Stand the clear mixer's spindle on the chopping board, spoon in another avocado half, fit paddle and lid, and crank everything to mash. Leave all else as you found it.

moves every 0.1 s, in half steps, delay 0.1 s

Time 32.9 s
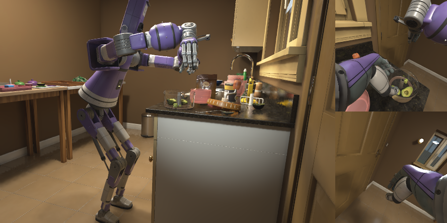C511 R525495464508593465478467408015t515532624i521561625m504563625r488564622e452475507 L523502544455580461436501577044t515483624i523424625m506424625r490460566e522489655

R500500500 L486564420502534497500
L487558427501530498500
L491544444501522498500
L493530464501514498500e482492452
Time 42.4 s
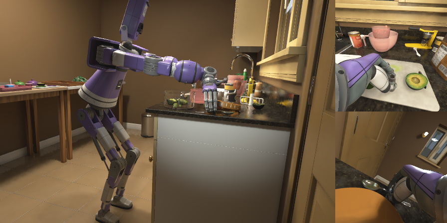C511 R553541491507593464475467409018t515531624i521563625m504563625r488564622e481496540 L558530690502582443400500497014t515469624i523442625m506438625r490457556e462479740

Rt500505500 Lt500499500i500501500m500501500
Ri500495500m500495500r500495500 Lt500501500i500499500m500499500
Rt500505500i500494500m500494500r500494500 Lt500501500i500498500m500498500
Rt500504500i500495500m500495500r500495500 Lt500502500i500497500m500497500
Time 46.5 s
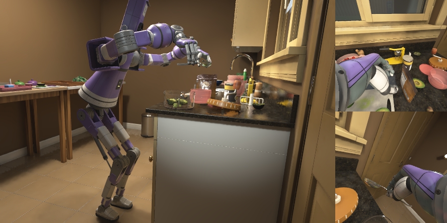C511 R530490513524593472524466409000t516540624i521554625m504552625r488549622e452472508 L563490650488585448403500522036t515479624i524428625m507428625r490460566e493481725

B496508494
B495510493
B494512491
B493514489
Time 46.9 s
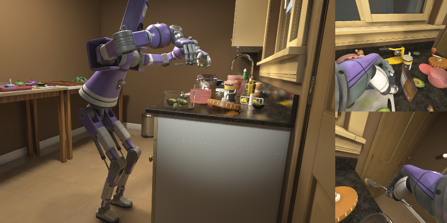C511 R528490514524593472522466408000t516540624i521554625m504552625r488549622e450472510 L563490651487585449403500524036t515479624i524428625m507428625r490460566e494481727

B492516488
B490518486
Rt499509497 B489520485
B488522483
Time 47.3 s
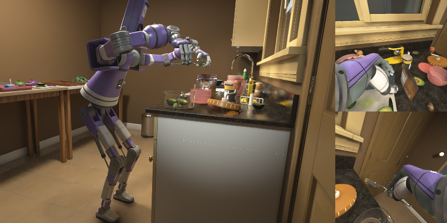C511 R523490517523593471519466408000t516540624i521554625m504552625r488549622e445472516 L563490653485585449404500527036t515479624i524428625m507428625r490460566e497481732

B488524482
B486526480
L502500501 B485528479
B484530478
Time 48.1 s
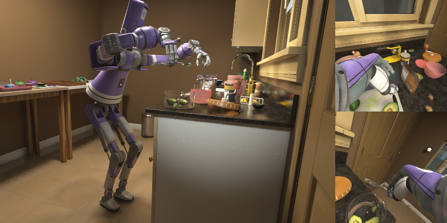C511 R507490530519593468508466406000t515540624i521554625m504552625r488549622e429472538 L563490660479585451408500539036t515479624i524428625m507428625r490460566e507481746

R500498504 B481536473
B480538472
B480540470
B480540470
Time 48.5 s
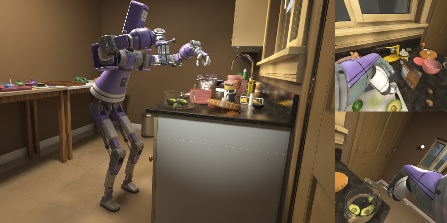C511 R499490539517593467501466406000t515540624i521554625m504552625r488549622e421472554 L563490664476585453411500545036t515479624i524428625m507428625r490460566e514481755

B479541469
B478541468
B479541469
B479542469
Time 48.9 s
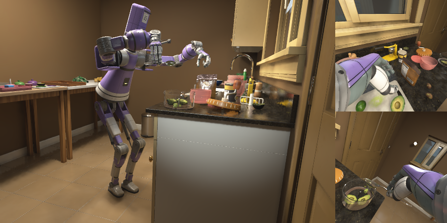C511 R487490552513593466492466406000t515540624i521554625m504552625r488549622e412472573 L564490670471585455416500554036t515479624i524428625m507428625r490460566e523481764

B479543468
B478543467
B477544467
B478543468
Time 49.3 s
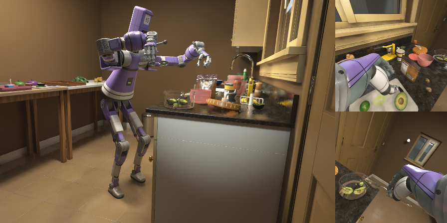C511 R478490564510593465483467407000t515540624i521554625m504552625r488549622e405472593 L566490675467585458421500561036t515479624i524428625m507428625r490460566e534481773

B478543468
B479542468
B478543467
B479541469
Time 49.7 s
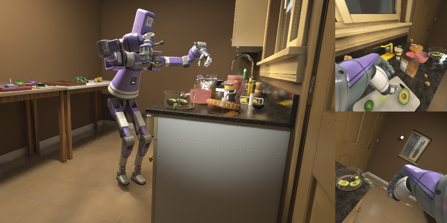C511 R470490578507593464475467409000t515540624i521554625m504552625r488549622e400472613 L568490680464585462427500568036t515479624i524428625m507428625r490460566e545481781

B479541469
B479541469
B480540470
B480539471
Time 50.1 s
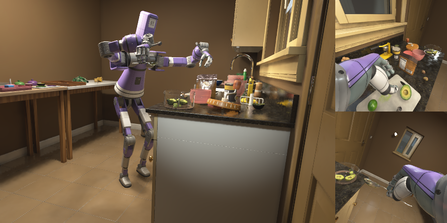C511 R463490593503593463466466412000t515540624i521554625m504552625r488549622e397472634 L570490685460585465434500575036t515479624i524428625m507428625r490460566e556481787

B480538471
B481537472
B482535474
B483534475
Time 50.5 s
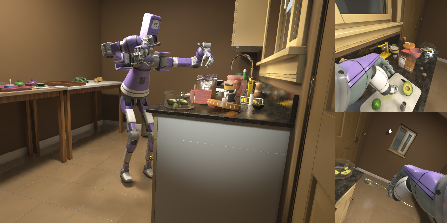C511 R458490606500593463459466415000t515540624i521554625m504552625r488549622e396472653 L572490690458585468440500580036t515479624i524428625m507428625r490460566e567481792

B483533475
B484531477
B485529478
B486527479
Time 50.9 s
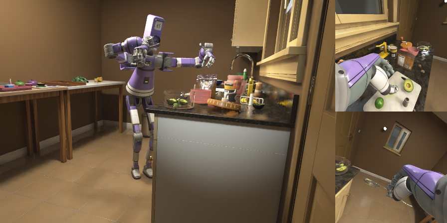C511 R455490618498593463453466418000t515540624i521554625m504552625r488549622e396472669 L575490693455585472446500584036t515479624i524428625m507428625r490460566e577481796

B486526480
B487524482
B488523483
B490520485
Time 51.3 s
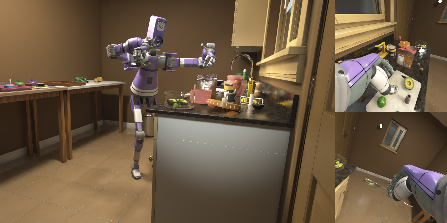C511 R453490628496593463449466421000t515540624i521554625m504552625r488549622e397472682 L577490696454585474451500587036t515479624i524428625m507428625r490460566e585481798

B490518486
B491516488
B492514489
B494512491
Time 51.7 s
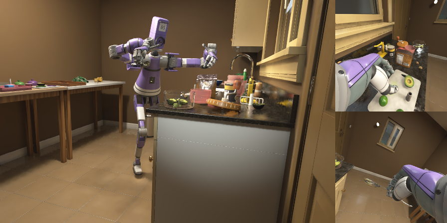C511 R452490635494593464445466423000t515540624i521554625m504552625r488549622e398472691 L579490698453585476454500589036t515479624i524428625m507428625r490460566e591481800

B495510493
B496507494
B497505496
hold
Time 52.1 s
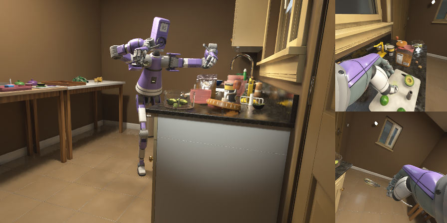C511 R452490639493593464444466425000t515540624i521554625m504552625r488549622e399472696 L580490699452585477456500590036t515479624i524428625m507428625r490460566e594481800

hold
Rt499509497i499493497r500498499
hold
hold
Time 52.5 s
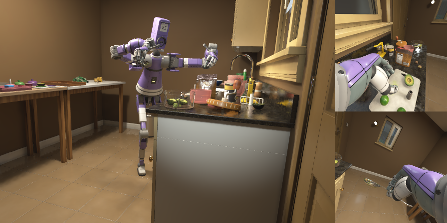C511 R452490639493593464443466425000t515540624i521553625m504552625r488549622e399472697 L580490699452585477457500590036t515479624i524428625m507428625r490460566e595481800

hold
Lt500501500i500499500
Lt500507501i499491502m499509495
Lt500519502i496479502m498519481
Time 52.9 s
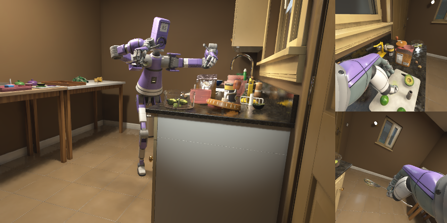C511 R452490639493593464443466425000t515539624i521553625m504552625r487549621e399472697 L580490699452585477457500590036t515479624i524427625m507428625r490460566e595481800

Lt500528500i494474500m499527463
Lt500526497i493477496m501519457
Lm501509473
Lt500507498m501501487
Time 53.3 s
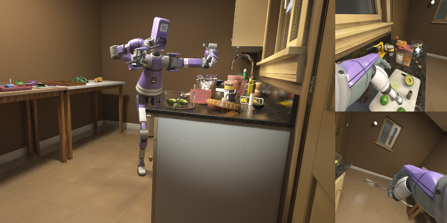C511 R452490639493593464443466425000t515539624i521553625m504552625r487549621e399472697 L580490699452585477457500590066t515508624i517398625m506456582r490460566e595481800

Li499498499m500500495
hold
hold
hold
hold
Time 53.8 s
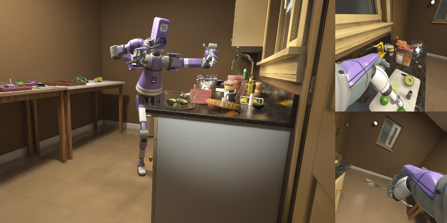C511 R452490639493593464443466425000t515539624i521553625m504552625r487549621e399472697 L580490699452585477457500590072t515512623i515395623m506457574r490460566e595481800

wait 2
R511506509496490502500 L495510485500504500500t500495501i500512502
R524512519490480506500 L489524468501510498500t500489501i500518502
R534518525485474510500 L481542445501518498500t500488501i500517501
R538518527485470510500 L474552429500522496500t500487500i500513500
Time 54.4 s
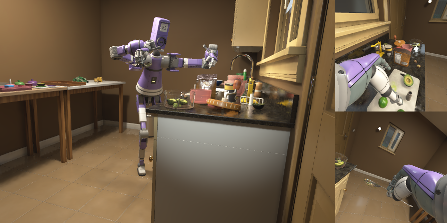C511 R455491641494591459451461422000t515539624i521553625m504552625r487549621e398473697 L578493695452585480461500592057t515505624i515409625m506457574r490460566e595482797

R538520529484468512500 L469562417500526496500t500487500i500512500
R537520528484468512500 L469564417500526496500t500487500i500513500
R538520529484466512500e491508504 L473570424500524496500t500487500i500512500
R538520529485466510500e488508505 L479572437499520497500t500489500i500507500
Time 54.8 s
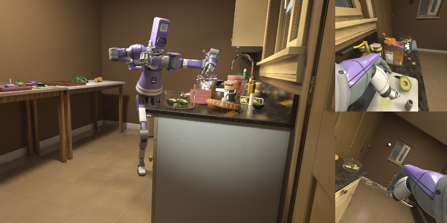C511 R463495647497585447474449418000t515539624i521553625m504552625r487549621e396476697 L572506678451587490479500598034t515489624i515424625m506457574r490460566e592487781

R536520530485468510500e488506505 L486570457499512497500t500490500i500505500
R537522531484466512500 L489568471499508497500t500491500i500504500
R540522530482468511500 L494564483t500499500i500505500
R541524529481470509500 L497562489500502500500t500501500i499502500
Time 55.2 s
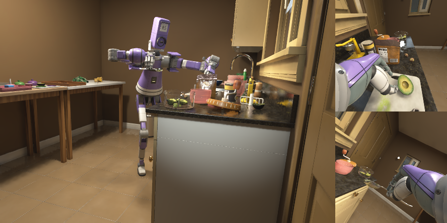C511 R471499653504578438498438422000t515539624i521553625m504552625r487549621e394477698 L569521670452587494488500599019t515477624i516431625m506457574r490460566e588492770

R544526528476472509500 L499552495t500501500
R545532526473476510500 L500540500t500495499i500504499
R548536525470480508500e530528488 L499524502498500499500t500498500i500499500
R548536521466484506500e540530486 L502508501t500498500i500501500e503496502
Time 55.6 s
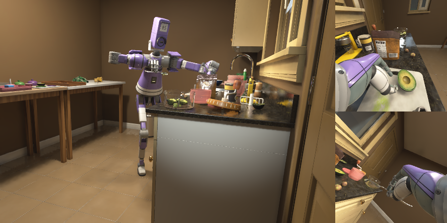C511 R481505658512567427516426435000t515539624i521553625m504552625r487549621e396482697 L569531669452587495489500599016t515476624i515434625m506457574r490460566e587497770

R547538518463490504500e549538484 Lt500495499i500504499m500500499r500500499
R544538516462494501500i500495498r501498499e556542487 Lt500499500i500501500m500499500r500501500
R545542515463496499500 Lt500499500i500498500m500500501
R545540515462498498500e559558495 Lm500500501r500500501
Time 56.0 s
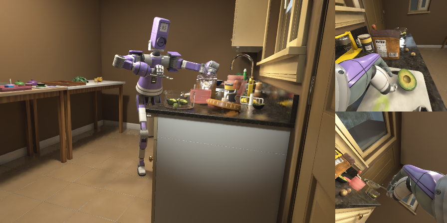C511 R491512661516546413522412458000t515539624i521553625m504552625r488549621e406489694 L569531669452588494489500599013t515474624i516435625m506456574r490460566e587497770

R546544513462498498500e555576504
R546550513462498498500e549588515
R546556513462500498500e549594524
R546556513464500498500e547590530
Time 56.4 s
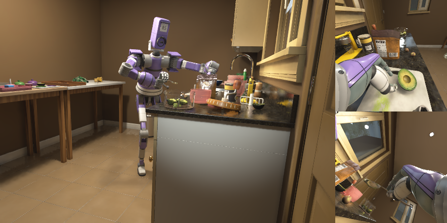C511 R500520664517520404522404483000t515539624i521553625m504552625r488549621e418504695 L569531669452588494489500599015t515475624i516432625m506457574r490460566e587497770

R540550512470498499500e537576531
R525534508480498498500e524554526
R511518504491500499500e510528515
hold
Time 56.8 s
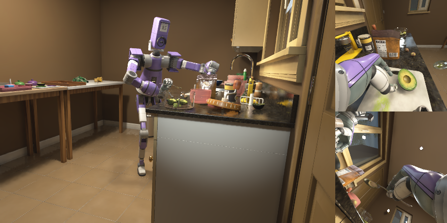C511 R507529666517502401521402501000t515539624i521553625m504552625r488549621e426520701 L569531669452588494489500599015t515475624i516432625m506457574r490460566e587497770

hold
hold
hold
L496512500
L491526499502500501500
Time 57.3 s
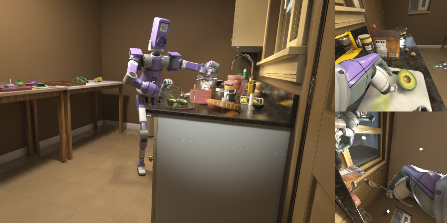C511 R507529666517502401521402502000t515539624i521553625m504552625r488549621e426521702 L569531669452588494489500599015t515475624i516432625m506457574r490460566e587497770

L489534498
L489530498502498501500
L487518499
L484508500
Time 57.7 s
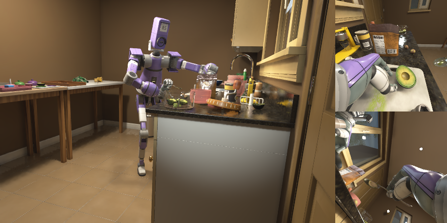C511 R507529666517502401521402502000t515539624i521553625m504552625r488549621e426521702 L567537669451587495488499599015t515475624i516432625m506457574r490460566e587499770

L482502499
L482500499
L483500497
L485500498
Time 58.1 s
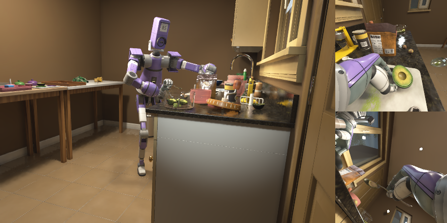C511 R507529666517502401521402502000t515539624i521553625m504552625r488549621e426521702 L564538669451587495488499599015t515475624i516432625m506457574r490460566e586500770

L485498498
L487496499
L488494500
L491492499
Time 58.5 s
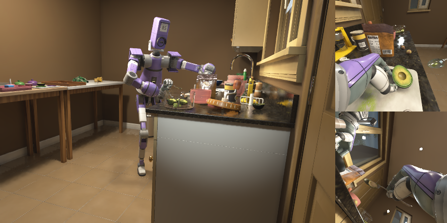C511 R507529666517502401521402502000t515539624i521553625m504552625r488549621e426521702 L560537668451587495488499599015t515475624i516432625m506457574r490460566e586500769

L491490499
L491490499
L491490499
L491490499
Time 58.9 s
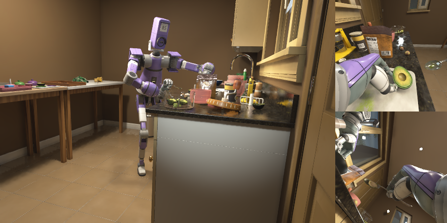C511 R507529666517502401521402502000t515539624i521553625m504552625r488549621e426521702 L558535668452587495488499599015t515475624i516432625m506457574r490460566e586499769

L491490499
L491490499
L491492499
L489492498
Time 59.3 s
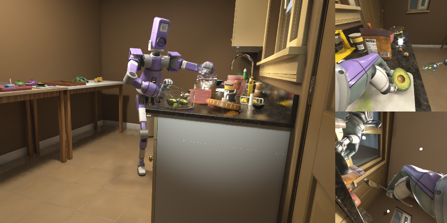C511 R507529666517502401521402502000t515539624i521553625m504552625r488549621e426521702 L557533668451587495488499599015t515475624i516432625m506457574r490460566e586498769

L489494498
L489492498
L489492498
L491492499
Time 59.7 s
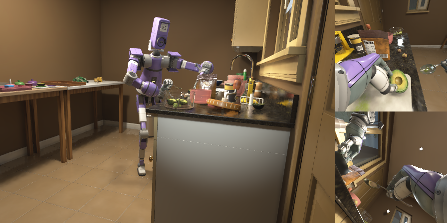C511 R507529666517502401521402502000t515539624i521553625m504552625r488549621e426521702 L554532668451587495488499599015t515475624i516432625m506457574r490460566e586498768

L491494499
L491494499
L493496500
hold
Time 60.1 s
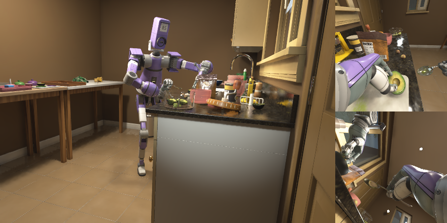C511 R507529666517502401521402502000t515539624i521553625m504552625r488549621e426521702 L552530668451587495488499599015t515475624i516432625m506457574r490460566e586497768

hold
hold
R509490501501502510500 L513500498500504500500
R519480504504504521500 L527500497500508500500
R525470505506504529500 L533504496500512500500
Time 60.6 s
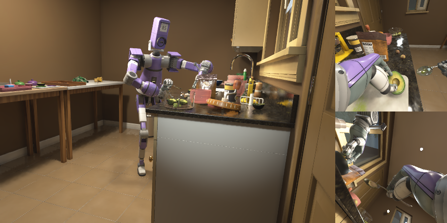C511 R508529666516503401523403501000t515539624i521553625m504552625r488549621e426521701 L553530668452587495489499599015t515475624i516432625m506457574r490460566e586497768

R528466507507506532500 L533510496500512500500
R530464508508506535500 L520518498500508500500
R532464509508506535500t501510497i500495499m501498499r500499499e518462485 L507526500e498504499
R533468507508506535500e522460485 L497530501
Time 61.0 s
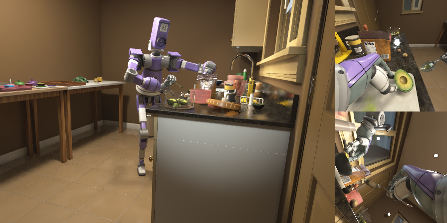C511 R513522667511511401545411495000t515539624i521553625m504552625r488549621e427515699 L559532667451587499497499600015t515475624i516432625m506457574r490460566e585498766

R535472507507504536500e526464487 L496528500
R538478506505504535500e531468490 L490520501
R541482505505504535500 L488508500
R542488504503502534500 L491500499
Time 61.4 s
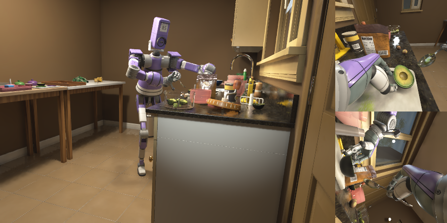C511 R519517668504516401563423490000t516540624i521553626m505552625r488549621e433507696 L558537667451587499497499600015t515475624i516432625m506457574r490460566e585500766

R543492502501502533500
R539498500500500528500
R534500501501500522500
R518502501502500513500
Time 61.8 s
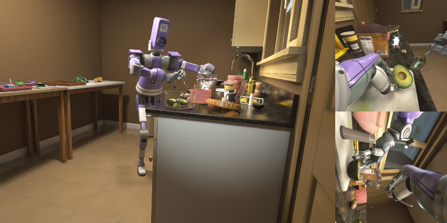C511 R529515669497518402581443487000t516540624i521553626m505552625r488549621e440503696 L557538667451587499497499600015t515475624i516432625m506457574r490460566e584500766

hold
hold
hold
R503502499499500502500e503492499 L501502498
